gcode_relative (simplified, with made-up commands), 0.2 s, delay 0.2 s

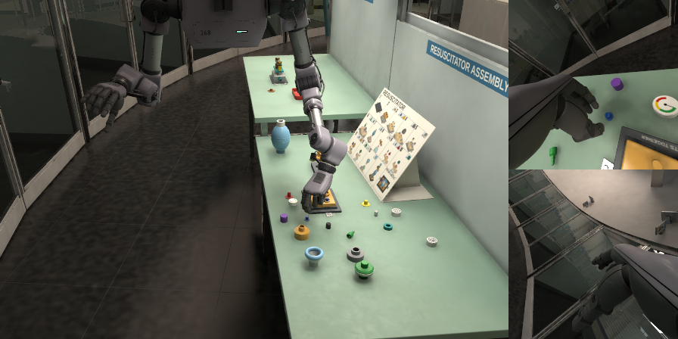R 450 -343 473, 69 -31 -65, 71 12 69, 96, tips 15 -12 123, 26 105 124, 5 106 125, -16 106 122, -40 102 103. L 283 282 55, 1 -1 -100, -72 69 -1, 28, tips 15 -25 124, 22 -68 125, 5 -68 125, -11 -40 66, -27 -38 59. Base. Camera 1662 25 916, -89 4 -45, 5 100 -2

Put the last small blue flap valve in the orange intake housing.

T2 G91 G1 X1.6 Y-1.2 Z-2.3 A0.3 B-0.2 C0.0 S27.7
